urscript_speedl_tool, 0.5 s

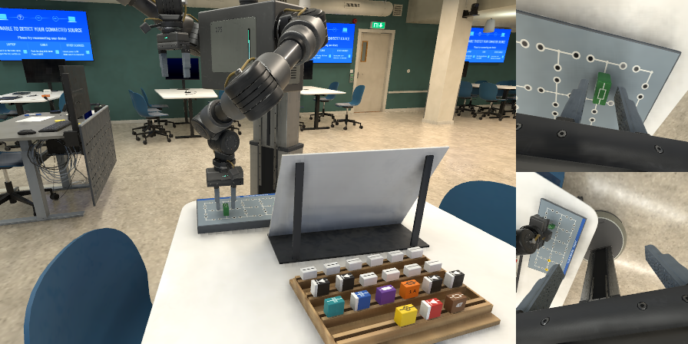R -271 24 1078, 0 100 0, -75 0 66, 110. L -103 419 910, 0 100 0, -98 0 -19, 36. Base. Camera 479, 0 32 95, 100 0 0

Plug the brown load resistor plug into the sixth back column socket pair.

speedl(in_tool([0.000, 0.000, 0.000, 0.00, 0.00, 0.00]), a=5) # right
rq_move(0) # right
speedl(in_tool([0.189, 0.015, -0.099, -0.01, 0.06, -0.33]), a=5) # left
rq_move(171) # left
set_base([0.000, 0.000, 0.000])
